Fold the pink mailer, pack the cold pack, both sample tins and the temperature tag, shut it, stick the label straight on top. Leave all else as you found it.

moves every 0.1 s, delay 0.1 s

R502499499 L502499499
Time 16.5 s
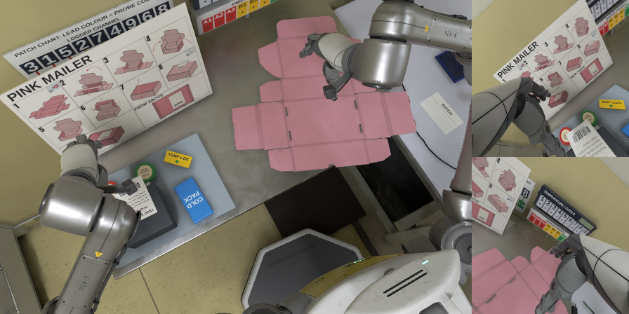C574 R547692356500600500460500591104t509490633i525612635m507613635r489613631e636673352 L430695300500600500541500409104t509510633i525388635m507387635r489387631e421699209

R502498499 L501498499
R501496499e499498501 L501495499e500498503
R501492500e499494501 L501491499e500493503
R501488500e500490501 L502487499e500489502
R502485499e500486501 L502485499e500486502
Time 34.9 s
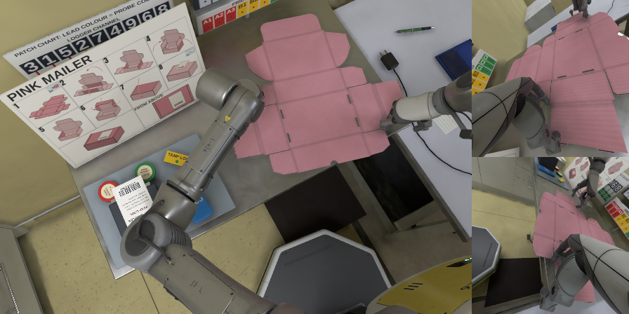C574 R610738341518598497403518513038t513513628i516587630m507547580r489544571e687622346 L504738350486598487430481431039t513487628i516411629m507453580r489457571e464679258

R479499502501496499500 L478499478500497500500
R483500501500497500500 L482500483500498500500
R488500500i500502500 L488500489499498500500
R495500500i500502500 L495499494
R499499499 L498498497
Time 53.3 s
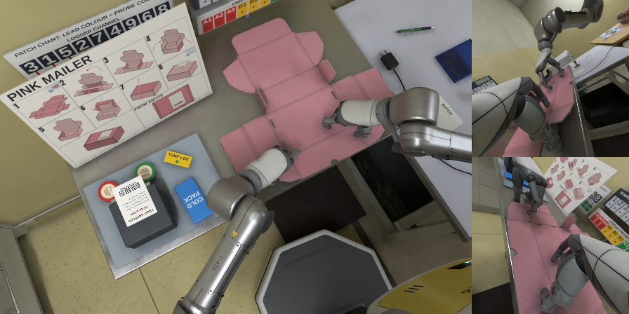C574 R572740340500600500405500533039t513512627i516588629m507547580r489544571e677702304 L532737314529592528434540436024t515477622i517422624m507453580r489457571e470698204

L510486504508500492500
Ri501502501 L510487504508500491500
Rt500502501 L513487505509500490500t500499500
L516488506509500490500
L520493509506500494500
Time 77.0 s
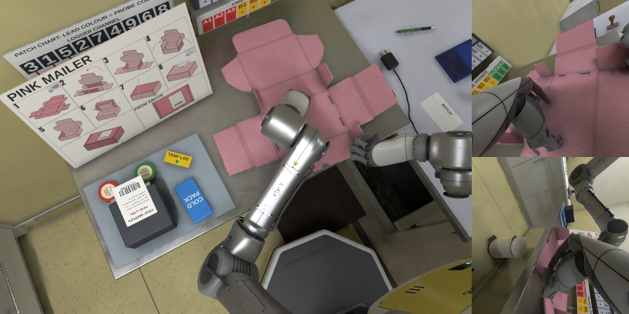C574 R581735330468574559409495458004t517535622i519564624m507547580r489544572e703689296 L539738347500600500460500408046t512492633i516406634m507453580r489457571e496708246

Rt500504501i500495500
Rt501505500i501495500
Rt501506500i501495500
R499499500499500500500t500501499i500499499 Lt501495501
R498496503493500497500t501508497i501493496m500500498r500500498
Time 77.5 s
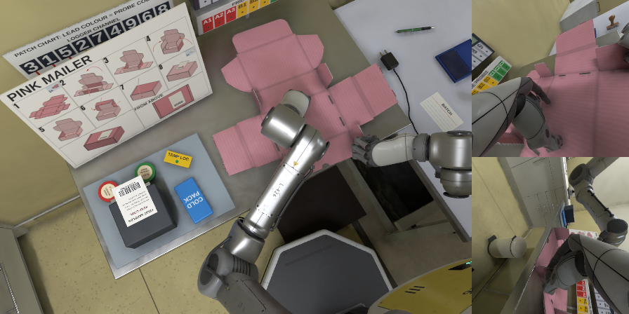C574 R581735330468574559409495458000t518541623i520557625m507547580r489544572e703689296 L539738347500600500460500408046t512492633i516407634m507453580r489457571e496709246

R497493506486500494500t502515493i503486491m500500496r500500497
R496490508482500492500t502521490i504481487r500500497
R495490509481499492500t502519491i504482488m500500497r500500497
R495490510480499492500t502520491i504481488m500500497r500500497
R495491511480500492500t502520491m500500497r500500497
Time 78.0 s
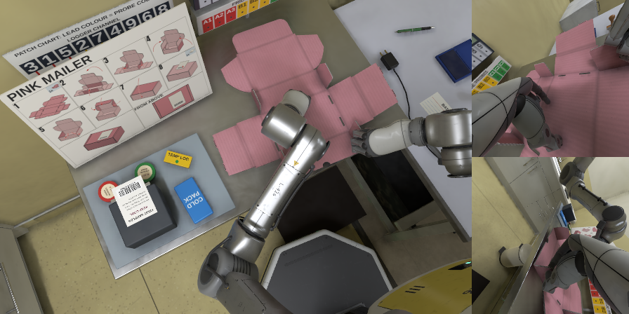C574 R581732331476588541409494459000t518543622i520556623m507547576r489544568e700679313 L539738347500600500460500408046t512492633i516407634m507453580r489457571e497708246

R495492511481500492500t502520491m500500497r500500497
R494493511481500492500t502519491m500500497r500501497
R494494512480500492500t502519491m500500497r500501497
R494494513480500492500t502519491m500500497r500501497
R493495514481499492500t502519491m500500497 Li501501500
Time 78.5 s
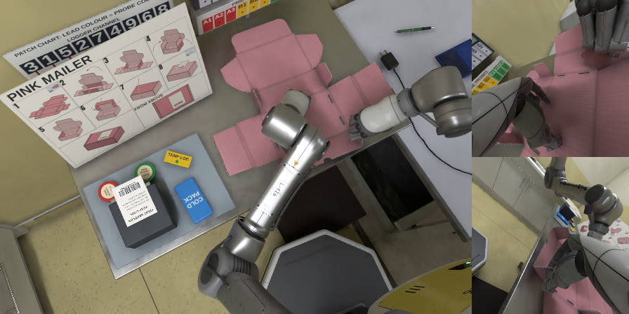C574 R579730335489599509408494462000t518543622i520556624m507547572r489544563e691662333 L539738347500600500460500408046t512491633i516406634m507453580r489457571e497708246

R493497513481499492500t502519491m500501498r500501498 Lt500497500
R493498513480500493500t502519491m500501498
R493499513480500493500t502519491m500501499r500502499
R493501513481500492500t502519491m500501499 Li502502501
R493502513481500492500t502519491
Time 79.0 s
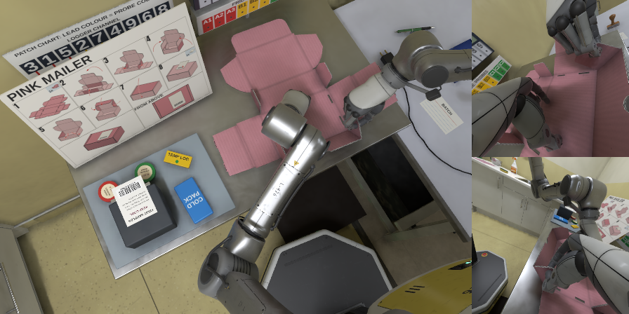C574 R577728340502597476407493464000t518543622i520556624m507548568r489546560e678655344 L539739347500600500460500408046t512491633i516405634m507453580r489457571e497709246

R493503513481500492500t502519491
R494504512481500492500t502519491
R494506512481500492500t502519491
R494507512481499493500t502519491 Li502503501
R494508511481499493500t502519491
